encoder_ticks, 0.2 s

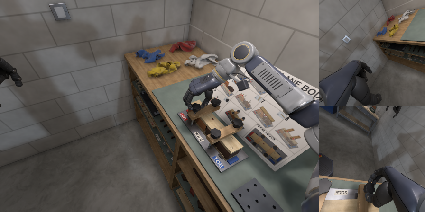R joints 40 80 -71 71 106 -86 -60, 530 -147 160, 0 0 -100, 0 100 0, 28, tips 15 25 124, 24 68 125, 6 69 125, -10 43 56, -22 42 51. L joints 89 97 -49 103 96 -92 18, 403 383 341, 0 0 -100, -100 0 0, 44, tips 15 -6 124, 15 -87 125, 6 -44 74, -10 -40 66, -21 -39 59. Torso joints 589. Base. Head 0 46. Camera 114 1 591, 69 0 -72, 0 -100 0
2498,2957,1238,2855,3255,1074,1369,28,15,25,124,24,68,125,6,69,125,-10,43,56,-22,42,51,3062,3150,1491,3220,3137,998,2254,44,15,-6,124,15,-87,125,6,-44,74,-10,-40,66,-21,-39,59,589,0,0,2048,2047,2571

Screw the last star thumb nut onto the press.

2497,2958,1238,2853,3255,1073,1369,14,17,45,118,22,57,122,6,59,122,-10,43,55,-22,42,51,3062,3150,1491,3220,3137,998,2254,44,15,-6,124,15,-87,126,6,-44,74,-10,-40,65,-21,-39,59,589,0,0,2048,2047,2571
